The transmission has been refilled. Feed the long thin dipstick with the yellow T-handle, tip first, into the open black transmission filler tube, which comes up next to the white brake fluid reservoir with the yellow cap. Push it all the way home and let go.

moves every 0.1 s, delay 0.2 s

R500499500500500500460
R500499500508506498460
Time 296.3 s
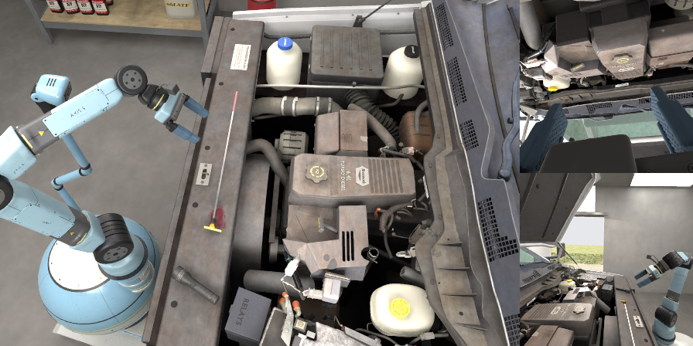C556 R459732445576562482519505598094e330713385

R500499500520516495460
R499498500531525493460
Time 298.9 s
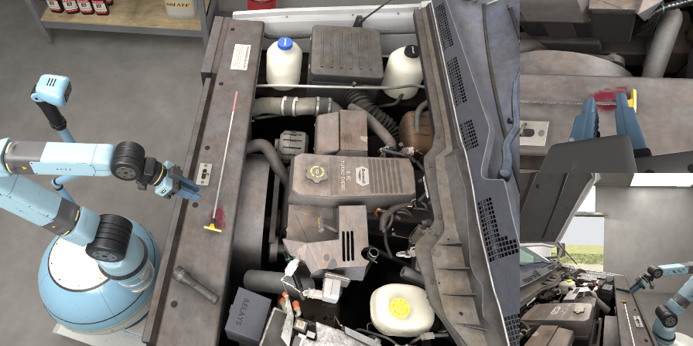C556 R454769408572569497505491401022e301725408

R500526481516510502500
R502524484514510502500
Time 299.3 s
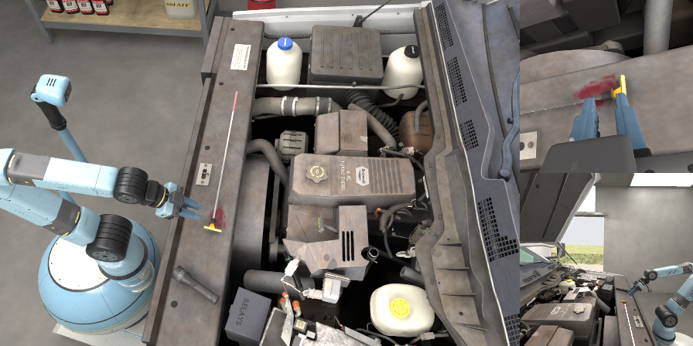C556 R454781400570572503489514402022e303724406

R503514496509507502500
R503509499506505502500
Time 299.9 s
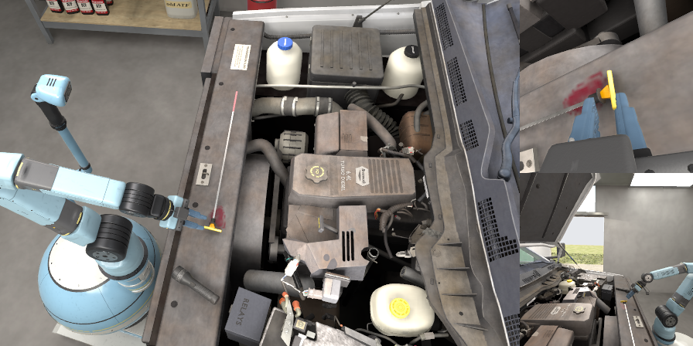C556 R456789397568573507477530407022e308721405

hold
hold
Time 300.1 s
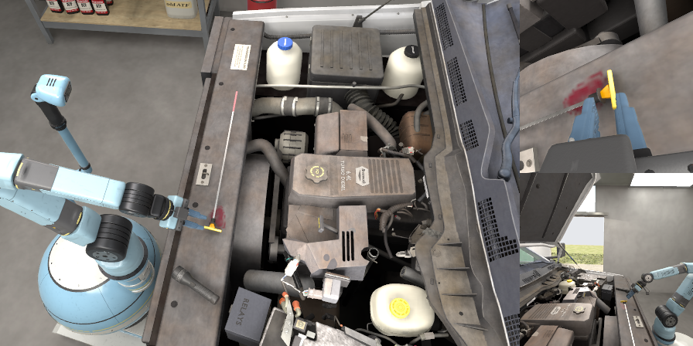C556 R456789397568573507477530407022e308721404

R499498500
R499497500
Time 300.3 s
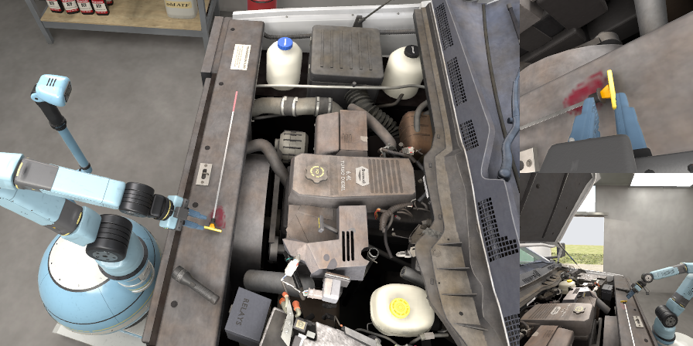C556 R456789397568573507477529407022e308721404

hold
R500499500
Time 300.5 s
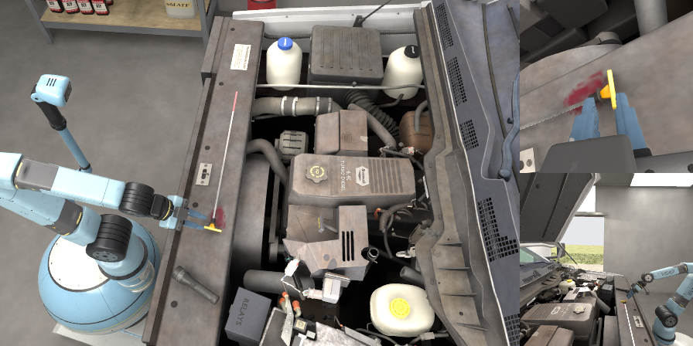C556 R456789397568573507477529407022e308721405

hold
hold
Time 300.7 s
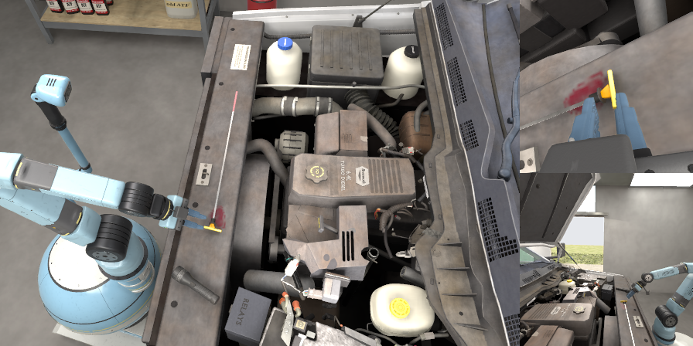C556 R456788397568573507477529407022e308721405

R502503500
R505511499
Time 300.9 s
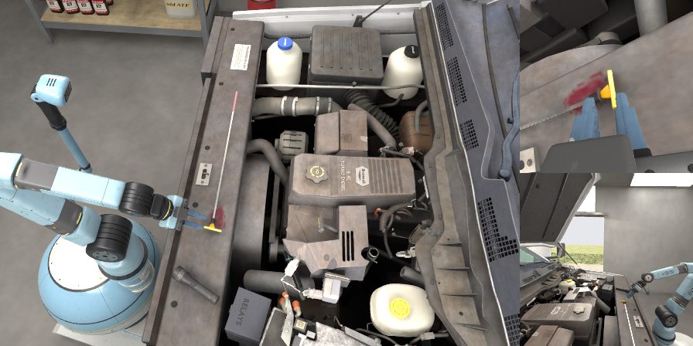C556 R456789397568573507477529407022e308721405

R506516499
R506516500
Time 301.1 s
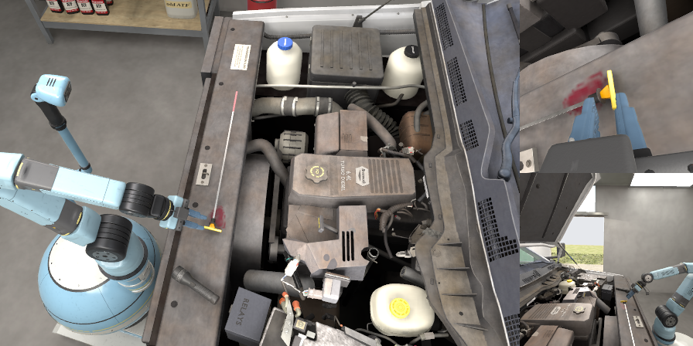C556 R456790397568573507477529407022e309721404

R506513500
R505511500
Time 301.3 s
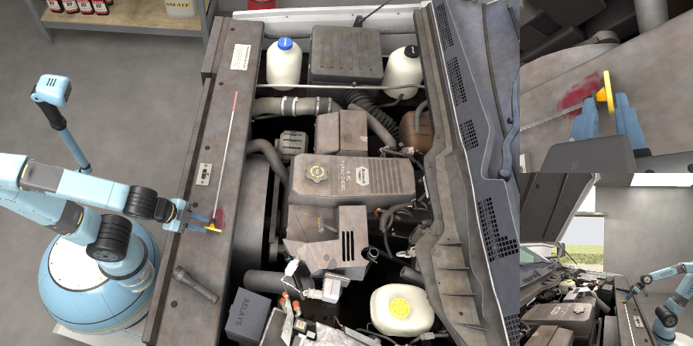C556 R458794396568573507477529407022e311719403

R503506501
R501501501
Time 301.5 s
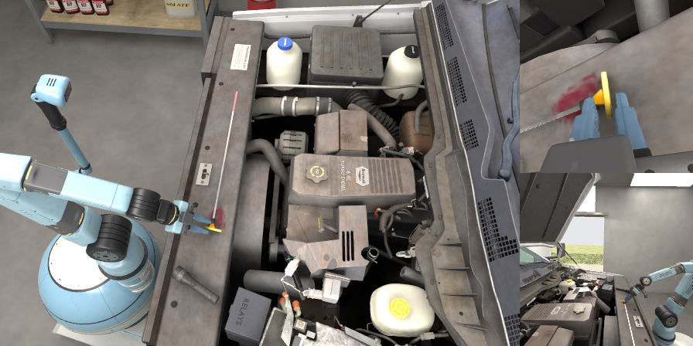C556 R459797396568573507477530407022e314718402

hold
R500499500500500500478
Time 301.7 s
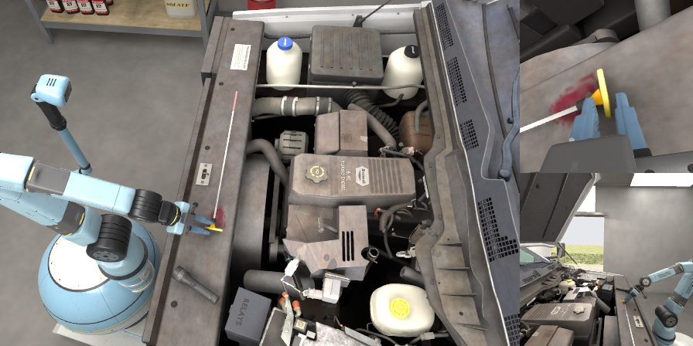C556 R459798397568573507477529407022e315717402

hold
hold
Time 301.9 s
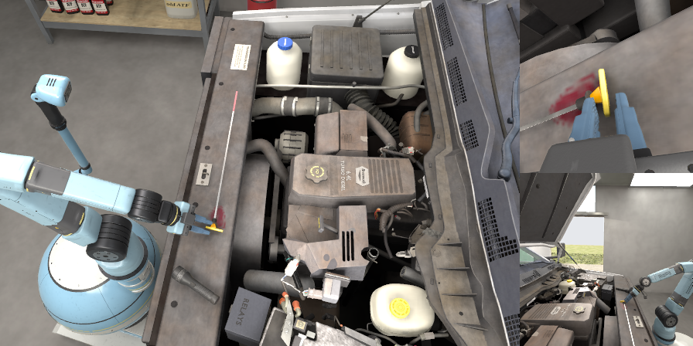C556 R459798397568573506477529407022e315717402

hold
hold
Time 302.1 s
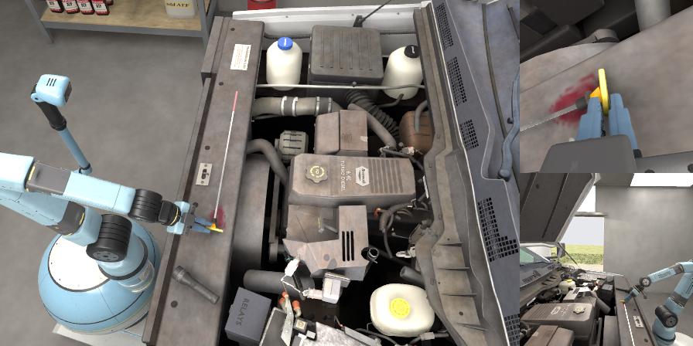C556 R459798397568573506477529407007e315717402

hold
hold
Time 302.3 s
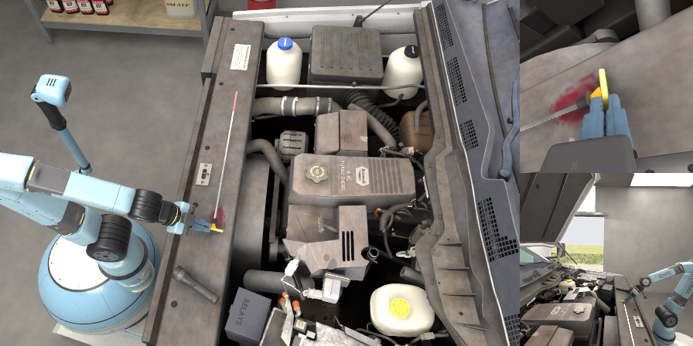C556 R459798397568573507477529407006e315717402

hold
R500490500
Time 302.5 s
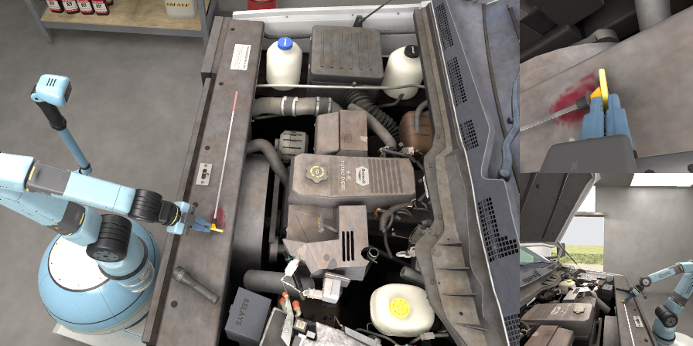C556 R459798397568573507477530407006e315717402

R500479500
R500469499499500499500
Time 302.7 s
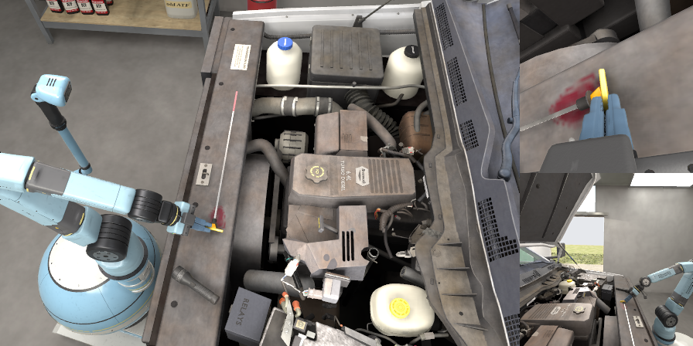C556 R459798397568573507477530407006e315717402

R501464499499500498500
R503456499499500498500
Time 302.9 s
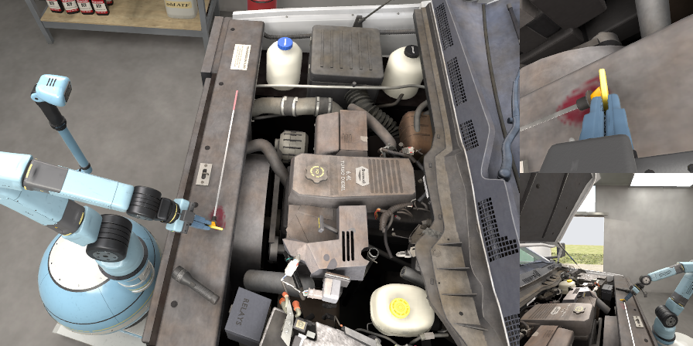C556 R460792397568573506477529407006e314718403

R505450499498499497500
R507446497496499496500
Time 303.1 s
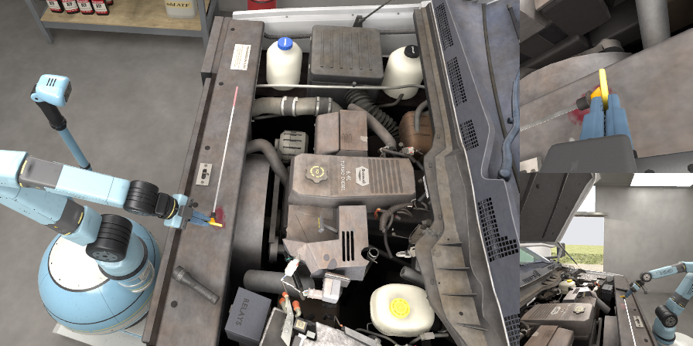C556 R460785396569572505478528407006e312719405

R508444496496499496500
R510444497495499496500
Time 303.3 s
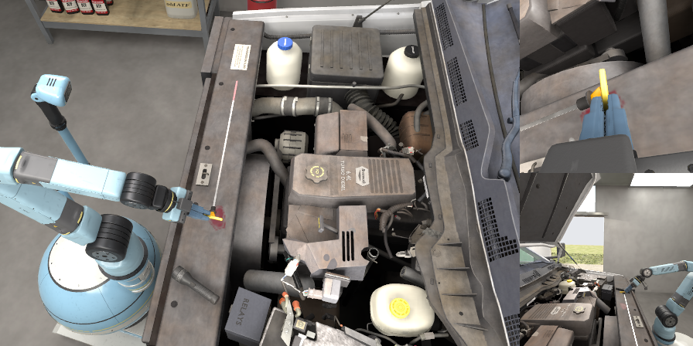C556 R461774396570571505479527406006e310720406

R511444496494499495500
R512444496493499494500
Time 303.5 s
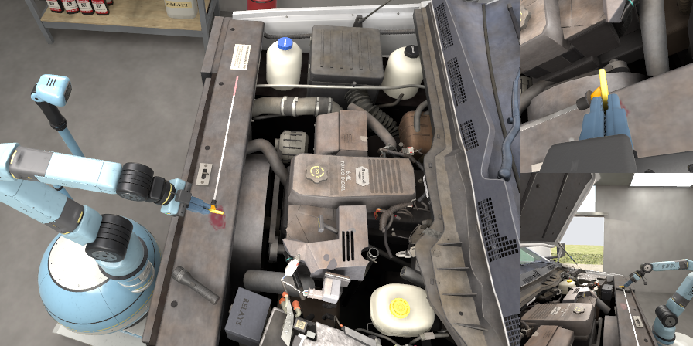C556 R463762395572569503480524405006e310720407

R512444495493499494500
R514444495493498494500
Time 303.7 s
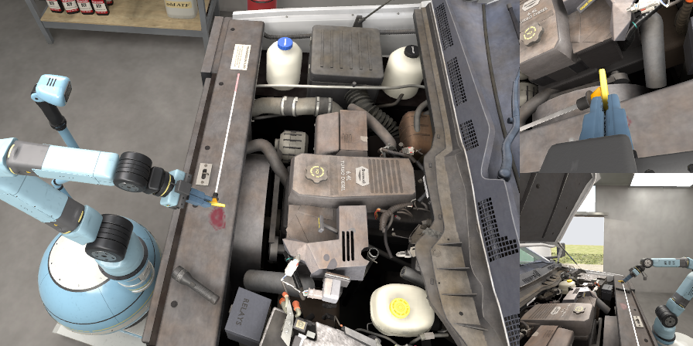C556 R465751394574567500482520404006e311719408

R515444494492498494500
R516445494491499494500
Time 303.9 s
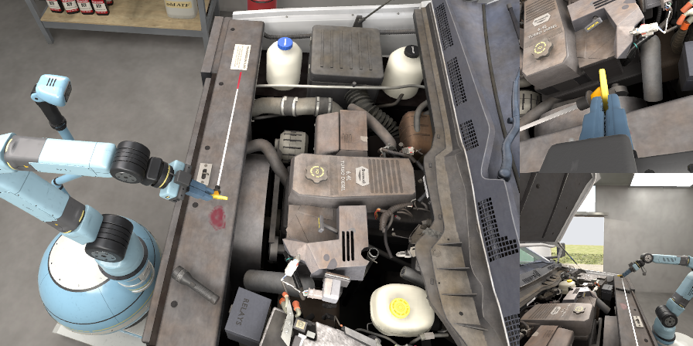C556 R468739393577564497484515403006e313718409

R515445495491499494500
R517445493491499493500
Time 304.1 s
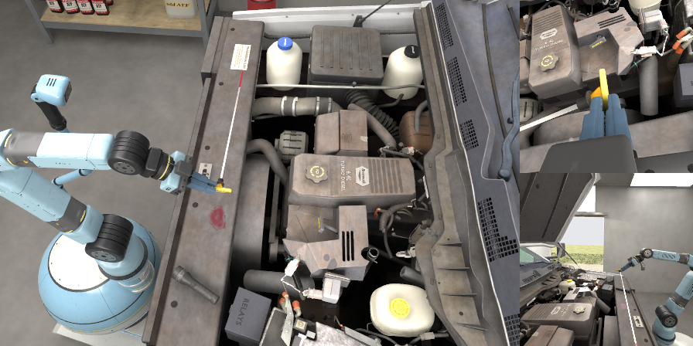C556 R471727392579561494486510402006e316717409

R517444493490498493500
R518445494489498493500
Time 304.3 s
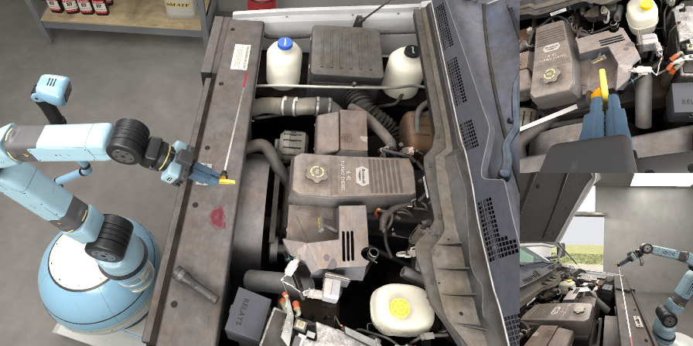C556 R474716391582557491487504401006e320715409

R518445494489499493500
R520445494489499493500
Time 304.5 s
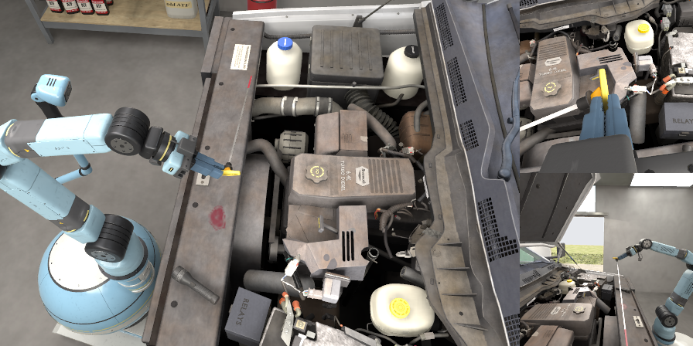C556 R478704389584552488488496401006e324714409

R520446493489499493500
R521446492488498493500
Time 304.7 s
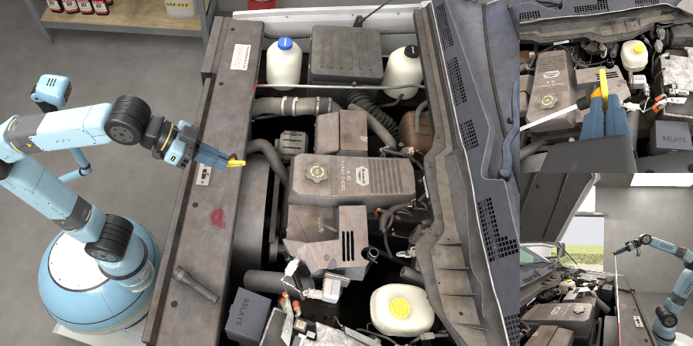C556 R482693388587547484488489401006e329712409

R522446492487498493500
R524447492486499494500
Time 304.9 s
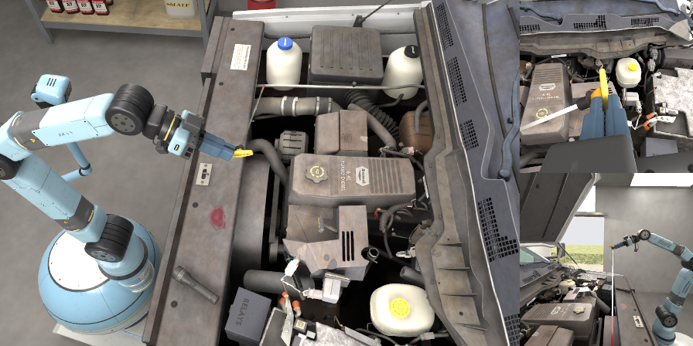C556 R487682386589542482489481402006e335710408

R524447493486499493500
R525448493485498493500
